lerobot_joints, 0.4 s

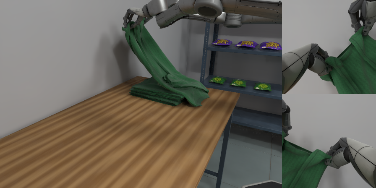R joints 84 25 -59 47 24 -44 58, 986 -116 412, 56 0 -83, 83 0 56, 0, tips 17 43 135, 26 59 136, 7 58 137, -11 52 131. L joints 97 31 -102 55 35 -31 90, 970 65 389, 56 -6 -83, -82 9 -56, 1, tips 18 -47 132, 25 -63 135, 6 -64 136, -11 -57 132. Torso joints 749. Base. Camera 258 1124 475, 48 -80 -36, -86 -52 0
{"right_j1.pos": 83.6, "right_j2.pos": 25.3, "right_j3.pos": -58.6, "right_j4.pos": 47.4, "right_j5.pos": 24.5, "right_j6.pos": -44.2, "right_j7.pos": 57.7, "right_grip.pos": 0, "right_thumb_x.pos": 17.2, "right_thumb_y.pos": 43.1, "right_thumb_z.pos": 135.0, "right_index_x.pos": 25.5, "right_index_y.pos": 59.4, "right_index_z.pos": 136.0, "right_middle_x.pos": 7.1, "right_middle_y.pos": 58.3, "right_middle_z.pos": 136.7, "right_ring_x.pos": -10.9, "right_ring_y.pos": 51.6, "right_ring_z.pos": 131.1, "left_j1.pos": 97.0, "left_j2.pos": 31.0, "left_j3.pos": -102.4, "left_j4.pos": 55.3, "left_j5.pos": 35.2, "left_j6.pos": -30.6, "left_j7.pos": 89.6, "left_grip.pos": 1, "left_thumb_x.pos": 18.1, "left_thumb_y.pos": -46.5, "left_thumb_z.pos": 132.1, "left_index_x.pos": 25.3, "left_index_y.pos": -63.1, "left_index_z.pos": 135.4, "left_middle_x.pos": 6.1, "left_middle_y.pos": -63.7, "left_middle_z.pos": 135.8, "left_ring_x.pos": -11.2, "left_ring_y.pos": -57.0, "left_ring_z.pos": 131.6, "t1.pos": 748.5, "forward.pos": 0.0, "left.pos": 0.0, "turn_left.pos": 0.0}

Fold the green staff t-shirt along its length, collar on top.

{"right_j1.pos": 85.4, "right_j2.pos": 25.3, "right_j3.pos": -58.1, "right_j4.pos": 46.6, "right_j5.pos": 26.4, "right_j6.pos": -45.1, "right_j7.pos": 55.7, "right_grip.pos": 0, "right_thumb_x.pos": 18.2, "right_thumb_y.pos": 55.1, "right_thumb_z.pos": 131.0, "right_index_x.pos": 24.2, "right_index_y.pos": 51.5, "right_index_z.pos": 133.0, "right_middle_x.pos": 6.5, "right_middle_y.pos": 52.3, "right_middle_z.pos": 133.8, "right_ring_x.pos": -10.9, "right_ring_y.pos": 51.5, "right_ring_z.pos": 131.1, "left_j1.pos": 98.8, "left_j2.pos": 30.8, "left_j3.pos": -102.6, "left_j4.pos": 54.4, "left_j5.pos": 39.2, "left_j6.pos": -30.4, "left_j7.pos": 86.4, "left_grip.pos": 0, "left_thumb_x.pos": 19.0, "left_thumb_y.pos": -61.2, "left_thumb_z.pos": 126.3, "left_index_x.pos": 22.9, "left_index_y.pos": -52.2, "left_index_z.pos": 130.8, "left_middle_x.pos": 5.8, "left_middle_y.pos": -56.0, "left_middle_z.pos": 132.8, "left_ring_x.pos": -11.2, "left_ring_y.pos": -56.9, "left_ring_z.pos": 131.6, "t1.pos": 748.6, "forward.pos": 0.1, "left.pos": 0.0, "turn_left.pos": 0.0}
